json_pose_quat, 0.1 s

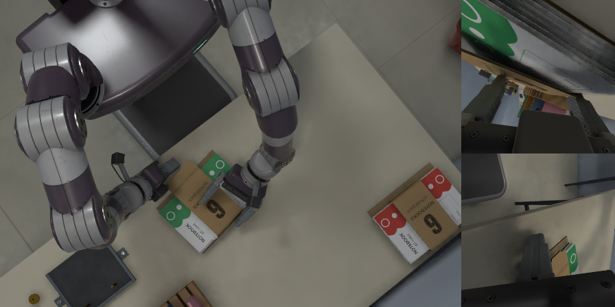R 275 -143 24, -4 70 -71, -3 71 70, 0. L 441 -122 44, 7 -80 -60, 93 26 -24, 94. Base. Camera 458 -114 1362, -8 7 -99, 66 75 0
{"right": {"position": [0.275, -0.143, 0.024], "rotation": [0.012, 0.020, -0.925, -0.379], "gripper": 0.000}, "left": {"position": [0.441, -0.122, 0.044], "rotation": [0.279, 0.497, 0.744, -0.349], "gripper": 0.094}, "base": [0.000, 0.000, 0.000]}

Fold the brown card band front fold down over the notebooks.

{"right": {"position": [0.274, -0.145, 0.040]}, "left": {"position": [0.441, -0.122, 0.043]}}
